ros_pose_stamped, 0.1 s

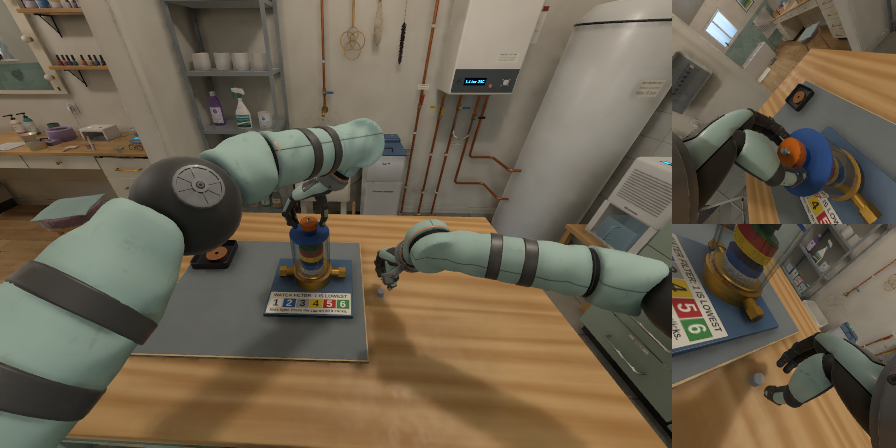R 562 -105 53, 0 0 -100, 94 34 0, 29, tips 13 18 104, 18 60 105, 3 61 105. L 598 73 191, 0 1 -100, -4 -100 -1, 45, tips 12 -11 104, 17 -68 106, 3 -68 105. Base. Head 1 28. Camera 148 1 504, 82 2 -58, 2 -100 0
right_pose: {position: {x: 0.5618, y: -0.1049, z: 0.0526}, orientation: {x: -0.573, y: -0.820, z: 0.000, w: 0.000}}
right_gripper: {position: 0.0294}
right_thumb: {thumb_x: 0.0127, thumb_y: 0.0185, thumb_z: 0.1041}
right_index: {index_x: 0.0176, index_y: 0.0600, index_z: 0.1048}
right_middle: {middle_x: 0.0032, middle_y: 0.0611, middle_z: 0.1050}
left_pose: {position: {x: 0.5980, y: 0.0727, z: 0.1907}, orientation: {x: -1.000, y: 0.021, z: -0.001, w: 0.003}}
left_gripper: {position: 0.0445}
left_thumb: {thumb_x: 0.0124, thumb_y: -0.0107, thumb_z: 0.1044}
left_index: {index_x: 0.0174, index_y: -0.0680, index_z: 0.1056}
left_middle: {middle_x: 0.0032, middle_y: -0.0676, middle_z: 0.1053}
base: {forward: 0.0000, left: 0.0000, turn_left: 0.000}
head: {pan: 0.024, tilt: 0.495}

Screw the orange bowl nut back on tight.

right_pose: {position: {x: 0.5620, y: -0.1054, z: 0.0525}, orientation: {x: -0.573, y: -0.820, z: 0.000, w: 0.000}}
right_gripper: {position: 0.0298}
right_thumb: {thumb_x: 0.0128, thumb_y: 0.0182, thumb_z: 0.1042}
right_index: {index_x: 0.0176, index_y: 0.0602, index_z: 0.1049}
right_middle: {middle_x: 0.0031, middle_y: 0.0604, middle_z: 0.1047}
left_pose: {position: {x: 0.5981, y: 0.0724, z: 0.1902}, orientation: {x: -1.000, y: 0.022, z: -0.001, w: 0.004}}
left_gripper: {position: 0.0430}
left_thumb: {thumb_x: 0.0124, thumb_y: -0.0126, thumb_z: 0.1044}
left_index: {index_x: 0.0174, index_y: -0.0664, index_z: 0.1056}
left_middle: {middle_x: 0.0033, middle_y: -0.0662, middle_z: 0.1053}
base: {forward: 0.0000, left: -0.0001, turn_left: 0.000}
